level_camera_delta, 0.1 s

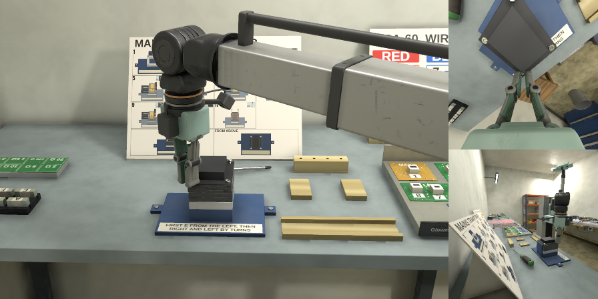R -71 402 776, 0 100 0, 69 0 -72, 7. Base. Camera 505, -1 41 91, 100 2 0

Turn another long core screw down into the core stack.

R498500506500579500493 B500500500
